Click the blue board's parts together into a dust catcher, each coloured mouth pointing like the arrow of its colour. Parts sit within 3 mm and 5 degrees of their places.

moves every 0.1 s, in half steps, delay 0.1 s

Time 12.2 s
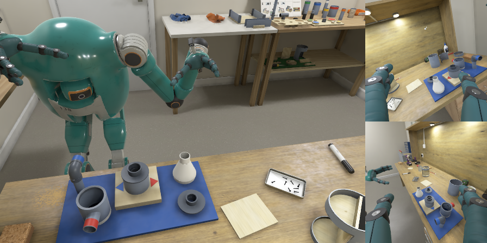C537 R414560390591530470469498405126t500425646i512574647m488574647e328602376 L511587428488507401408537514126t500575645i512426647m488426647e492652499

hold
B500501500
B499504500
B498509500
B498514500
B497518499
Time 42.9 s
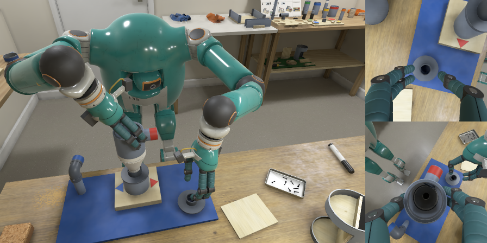C537 R469595365534589529568498427065t500456645i512537646m488540646e398571395 L508630353478597492462499592046t500532645i512469647m488469646e556595420

Rt500528495i500478496m500479497 L500504500500494500500
R500502500t500507500i500495500m500495500 L500506500500486500500
Rt500499500i500501500m500501500 L500510500500472500500
R500500498t500498500i500502500m500502500 L498512500500460500500
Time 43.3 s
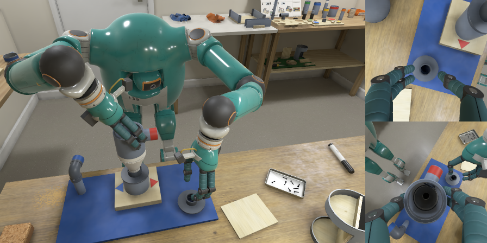C537 R469595365534589529568498427067t500455645i512539647m488541647e398571395 L508631353479597491455499589046t500532645i512469647m488469646e557596421

R498498498t500497500i500503500m500503500 L498512500498450502500
R498496498t500496500i500506500m500505500 L498512500498450500500
R498490498t500490500i500513500m500510500 L498522502500460500500
R496482496t500494500i500511500 L498532500500472500500t500496500i500504500m500504500
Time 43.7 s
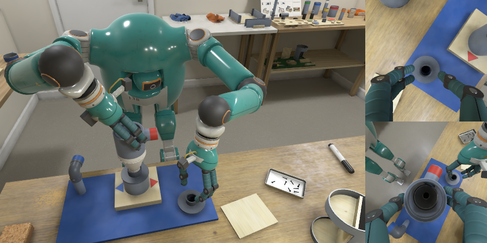C537 R469595365534590529568498426076t500451645i512543647m488545647e398571395 L508634353483597483427499568046t500532645i512469647m488469646e558598422

R494466494 L500538500500486500500t500498500i500502500m500502500
R490454490m500502500e508462506 L500536500t500494499i500505499m500504499
R484452491500506500500e496454508 L500528500t500499500i500501500m500501500e502506504
R476460491500516502500t500508501i500497500m500496500 L500516500t500496500i500503500m500503500e500514504
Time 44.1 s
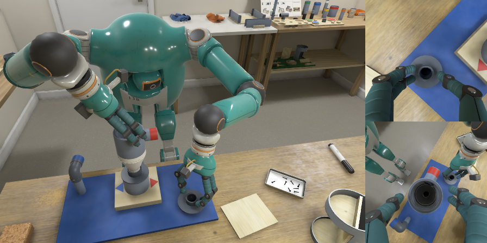C537 R467587363534589529568498426089t500446645i512552647m488552647e399564396 L508642353485597482421499561039t500528645i512473646m488472646e558601423

R468482496500532502500t500514501i500489500m500488500 L500508502t500498501m500502501
R464502498500544500500i500489500m500488500 Lt500496500i500504500m500503501
R458516500502552500500t500507500i500489500m500488500 Lt500496500i500504500
R454520502502554500500i500488500m500488500 Lt500498500i500504500m500504500
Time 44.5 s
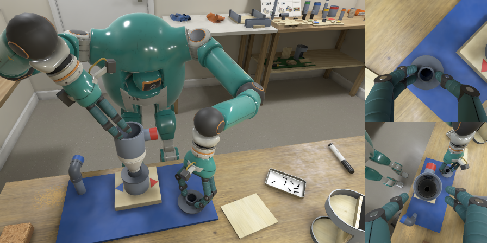C537 R460584362540590519546499411067t500459646i512543647m488542647e385565397 L508642353485597481421500561034t500526645i512476646m488473646e558602423

R452522502500556500500t500502500i500489500m500495500e409510524 Lt500501500i500504500
R450524500500556500500t500504500i500495500m500495500e413504530 Li500504500
R448526502500556500500t500505500i500496500m500496500 Li500504500
R450526502502554500500t500505500 Li500505500m500504500
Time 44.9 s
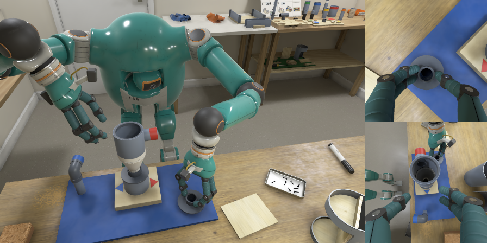C537 R449589363544590501505499400054t500462646i512533647m488534647e366567404 L508642353485597481421500561033t500526646i512480646m488474646e558602423

R452526502502554498500t500505500m500498500 Li500499500
R454526502500556498500t500504499i500497499m500497499 Lt500496499i500502499m500501500
R456526504500556500500t500502500i500499500m500499500 Lt500492498i500504498m500504499
R462524504500556500500t500501500 Lt500488497i500508498m500508499
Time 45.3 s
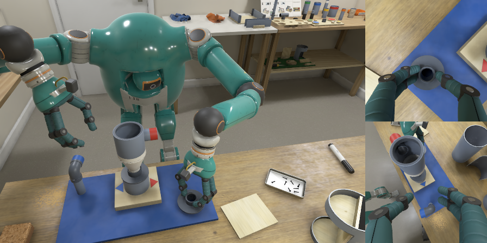C537 R439595363542589483464499407046t500467645i512530647m488530646e353567411 L508642353485597481421500561032t500526645i512480646m488474646e558602423

R466524504500556500500i500501500m500501500 Lt500490497m500509498
R470522503500556500500 Lt500490497i500509497
R474520503500556500500e487488515
R478518503500556500500
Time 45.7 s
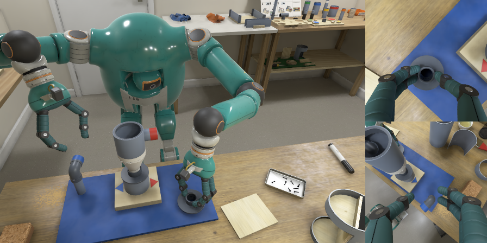C537 R432600363532589467429499429046t500468646i512531647m488531646e348566416 L507642353485597481421500561029t500524645i512481646m488475646e558602423

R484516503500556500500
R488516503500556498500
R494516502500556498500
R496516502500554500500
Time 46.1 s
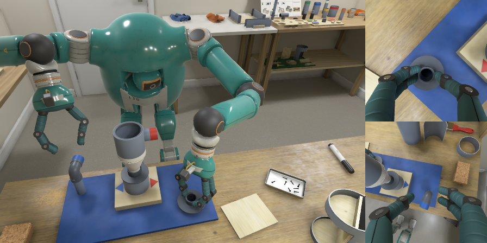C537 R428603364516589457407500465046t500468646i512531647m488531646e350565415 L507642353485597481421500561029t500524645i512481646m488475645e558602423

R498522502498546500500
R500530502498538500500
R500534500500522500500e512508489
R500530500e506506496
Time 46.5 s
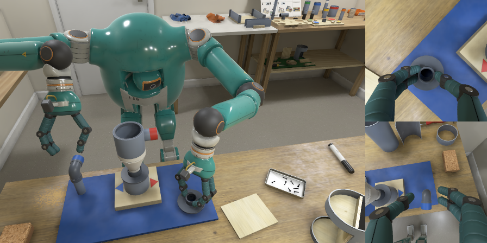C537 R427609364502588453400500495046t500468646i512531647m488531646e354567411 L507642353485597481421500561029t500524645i512481646m488476645e558603423

R500516500e500502500
hold
Li500510497m500503500
hold
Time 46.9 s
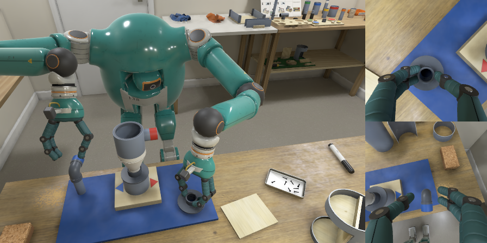C537 R427612364502588453400500497046t500468646i512531647m488531646e354567411 L507643353485597482421499561027t500524645i512481646m488479645e558603423

L500502500
L502484500
L502460500500500500500
L500426500498498500500
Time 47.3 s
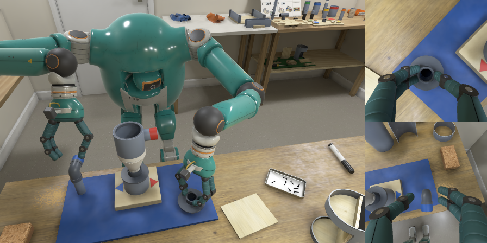C537 R427612364502588453400500496046t500468646i512531647m488531646e354567411 L508639353485597482421499561027t500524645i512481646m488479645e558601423

L498402500500496502500
L496392498500494500500
L492388498500492500500
L486388501500492500500e483418483
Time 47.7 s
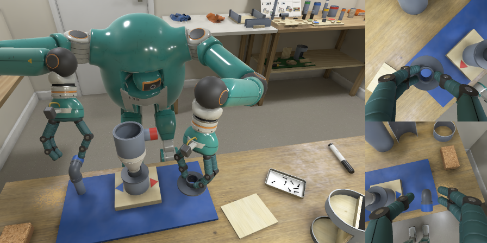C537 R427612364502588453400500496046t500468646i512531647m488531646e354567411 L507616353485597481418499558027t500524645i512481646m488479645e556589419

L478388505500492500500e483402487
L468390510500492500500e478404491
L457396512500490500500e472404495
Re500504498 L443408517500490500500e460410496
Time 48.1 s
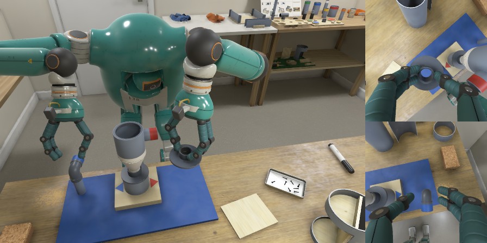C537 R427612364502588453400500496046t500468646i512531647m488531646e354567411 L500593354487597480415499552027t500523645i512481646m488479645e552568418

L429416521500490500500e452416498
L415432528500490500500e446432497
L407450532500488500500e442444497
L405468533500488500500e442456497
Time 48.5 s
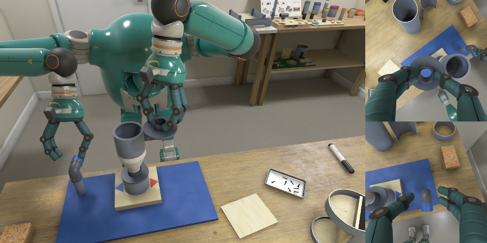C537 R427611364502588453400500496046t500468646i512531647m488531646e354567411 L483577360489597479411500545027t500523645i512481646m488479645e540552417

L411492530500488500500
L433514523500492502500
L461530516500496502500i500512497
L482532507
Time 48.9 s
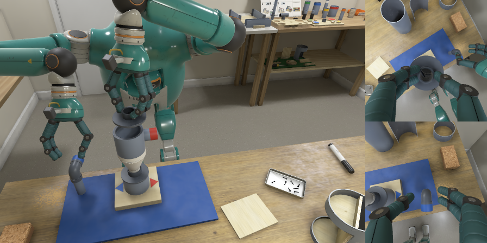C537 R427612364502588453400500496046t500468646i512531647m488531646e354568411 L468579366491597478408500539027t500523645i512481646m488479645e532551416

R500500500 L494526502
L500514500
hold
hold
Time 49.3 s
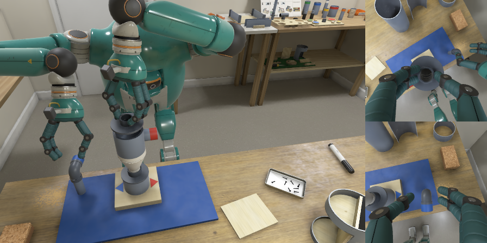C537 R427612364502588453400500496046t500468646i512531647m488531646e354568411 L467583366490597478408500539027t500524645i512481647m488479645e533553415

hold
L500502500500498498500
L500506498496500498500
L498510498494500498500
L500512500
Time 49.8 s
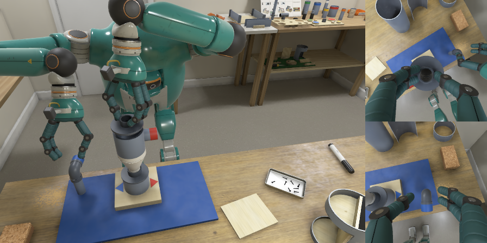C537 R427612364502588453400500496046t500468646i512531647m488531646e354568411 L467584366491597476408501539027t500524645i512481647m488479645e533553415

L500510500
L500510500
L500508500
hold
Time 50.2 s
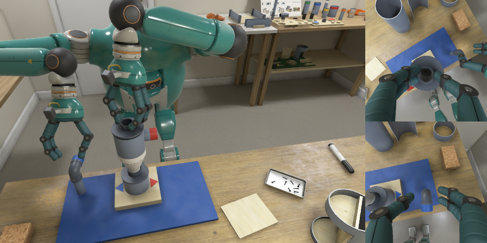C537 R427612364502588453400500496046t500468646i512531647m488531646e354568411 L467586366492597476408502539027t500524645i512481647m488479645e534554415

hold
Lt500490497i500512495
L500502500t500486496i500515494m500506499
L500508500
L500510500
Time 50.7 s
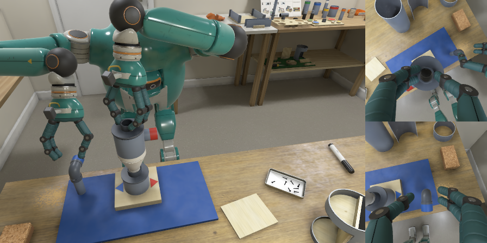C537 R427612364502588453400500496046t500468646i512531647m488531646e354568411 L467587366492597476408502539026t500523645i512481647m488479646e534555415

L500512500i500516494
L500516500
L500520500
L500526500
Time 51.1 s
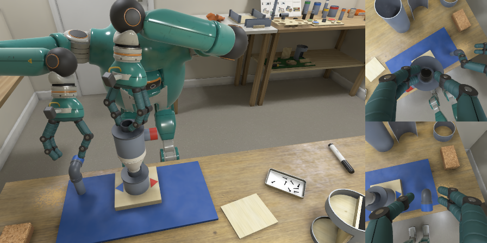C537 R427612364502588453400500496046t500468646i512531647m488531646e354568411 L467587366491596475408502539026t500523645i512481646m488479645e534555415

L500530500
L500534500t500486495i500513496m500507498
L500538498
L500500498500500500500
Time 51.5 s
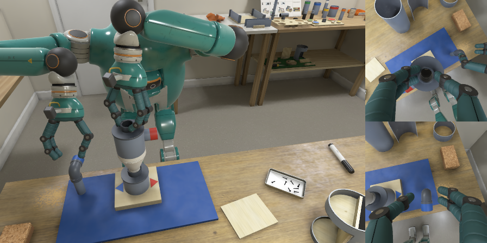C537 R427612365502588453400500496046t500468646i512531647m488531646e354568411 L467588366491596474408502539026t500523645i512481646m488479644e535555415

L502500498502500500500
hold
hold
hold
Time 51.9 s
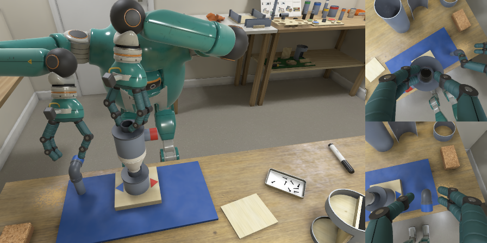C537 R427612364502588453400500496046t500468646i512531647m488531646e354568411 L467588366491596475408502539026t500523644i512481647m488479645e535555415

hold
R500506500494500500500 L500502500502500500500t500488496i500512496m500506499
R500512500488500499500 Lt500495499i500505499m500503500
R500516500482500499500 L500500500t500501500i500499500m500499500
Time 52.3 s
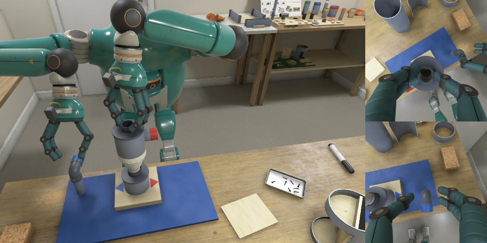C537 R427613364502586449400500496046t500468646i512531647m488531646e353568411 L467588366491597475408501539026t500523645i512480647m488479645e534555415

R500518502476498499500e492560498 Lt500502500i500498500m500498500e500498500
R500522502474500499500e492596496 L500500500t500503500i500497500m500497500
R498534500478500499500e496598500 L500498500t500503500i500496500m500496500
R500540500482500499500t500504500i500496500m500496500e496580506 L502494502t500507500i500490500m500491501
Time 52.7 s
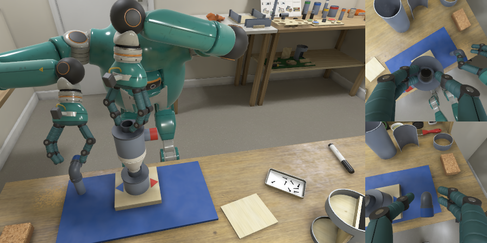C537 R427618364503576435400500496046t500468646i512531647m488531646e352584411 L467587366491597476408501539033t500526645i512477647m488477645e534555415

R500540500i500498500m500498500e498554506 L502486504t500505500m500494501
R500534500t500507498i500495499m500495499e500532504 L502478508m500495501
R500526502t500502500i500499500m500499500 L503464516498500500500i500498500
R500514500t500505499i500496500m500496500 L503450528492496502500
